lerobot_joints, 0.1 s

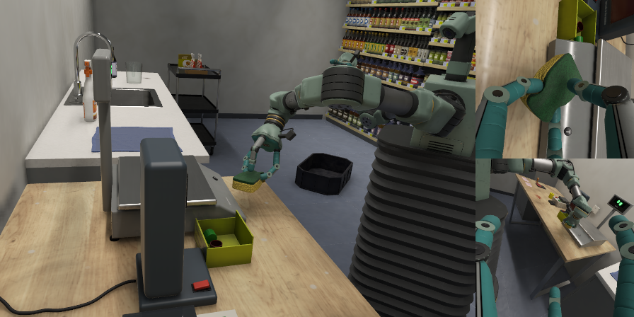R joints 53 34 -11 108 -88 104 -148, 409 -111 330, -19 96 -19, 98 18 -7, 142, tips 0 -82 147, 71 41 147, -71 41 147. L joints 113 54 -129 106 -157 127 93, 469 504 119, -1 71 -71, 0 71 71, 38, tips 0 27 147, 23 -13 146, -24 -14 147. Torso joints 369. Camera 64 1412 513, 42 -84 -34, -88 -48 8
{"right_j1.pos": 52.9, "right_j2.pos": 33.6, "right_j3.pos": -10.6, "right_j4.pos": 108.5, "right_j5.pos": -88.1, "right_j6.pos": 104.2, "right_j7.pos": -147.9, "right_grip.pos": 100, "right_thumb_x.pos": 0.0, "right_thumb_y.pos": -81.8, "right_thumb_z.pos": 146.7, "right_index_x.pos": 70.7, "right_index_y.pos": 40.8, "right_index_z.pos": 146.7, "right_middle_x.pos": -70.7, "right_middle_y.pos": 40.8, "right_middle_z.pos": 146.7, "left_j1.pos": 113.3, "left_j2.pos": 54.2, "left_j3.pos": -128.7, "left_j4.pos": 105.6, "left_j5.pos": -157.5, "left_j6.pos": 127.4, "left_j7.pos": 93.2, "left_grip.pos": 27, "left_thumb_x.pos": 0.0, "left_thumb_y.pos": 26.8, "left_thumb_z.pos": 146.8, "left_index_x.pos": 22.7, "left_index_y.pos": -13.1, "left_index_z.pos": 145.9, "left_middle_x.pos": -23.9, "left_middle_y.pos": -14.0, "left_middle_z.pos": 146.9, "t1.pos": 368.8}

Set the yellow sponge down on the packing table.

{"right_j1.pos": 52.8, "right_j2.pos": 33.6, "right_j3.pos": -10.5, "right_j4.pos": 108.7, "right_j5.pos": -88.0, "right_j6.pos": 104.1, "right_j7.pos": -147.8, "right_grip.pos": 100, "right_thumb_x.pos": 0.0, "right_thumb_y.pos": -81.8, "right_thumb_z.pos": 146.7, "right_index_x.pos": 70.7, "right_index_y.pos": 40.8, "right_index_z.pos": 146.8, "right_middle_x.pos": -70.7, "right_middle_y.pos": 40.8, "right_middle_z.pos": 146.8, "left_j1.pos": 104.8, "left_j2.pos": 47.2, "left_j3.pos": -125.5, "left_j4.pos": 101.8, "left_j5.pos": -156.3, "left_j6.pos": 129.7, "left_j7.pos": 101.6, "left_grip.pos": 16, "left_thumb_x.pos": 0.0, "left_thumb_y.pos": 26.6, "left_thumb_z.pos": 146.3, "left_index_x.pos": 14.5, "left_index_y.pos": -12.1, "left_index_z.pos": 143.5, "left_middle_x.pos": -14.1, "left_middle_y.pos": -11.9, "left_middle_z.pos": 143.9, "t1.pos": 368.8}
